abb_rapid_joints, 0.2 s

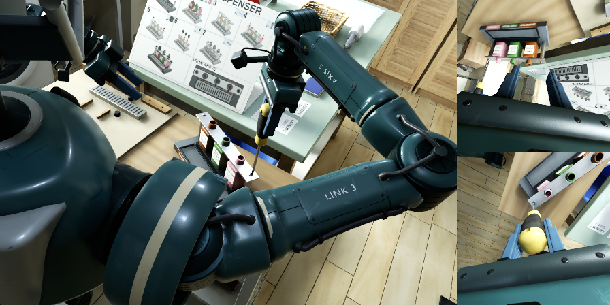R joints 110 52 -94 106 -75 98 -66, 432 -228 1075, 0 1 -100, 86 51 1, 33. L joints 91 59 -91 122 87 -44 5, 453 96 1020, 35 -62 -70, 87 50 0, 45. Torso joints 390. Base. Camera -165 -300 1536, 71 16 -69, 37 -91 16
T_ROB_R: MoveAbsJ [110.3,51.8,-94.0,105.8,-74.5,97.7,-65.7], vmax, fine, tool0;
T_ROB_R: g_MoveTo 33.0;
T_ROB_L: MoveAbsJ [91.1,58.9,-91.2,122.3,87.2,-44.0,4.5], vmax, fine, tool0;
T_ROB_L: g_MoveTo 45.5;
Set_torso [389.7];
Set_base [0.0,0.0,0.0];

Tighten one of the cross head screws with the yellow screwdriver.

T_ROB_R: MoveAbsJ [112.8,51.6,-97.9,106.0,-73.5,95.4,-35.9], vmax, fine, tool0;
T_ROB_R: g_MoveTo 0.3;
T_ROB_L: MoveAbsJ [91.3,58.8,-91.1,122.1,87.5,-44.2,4.4], vmax, fine, tool0;
Set_torso [388.0];
Set_base [0.0,-0.1,0.0];
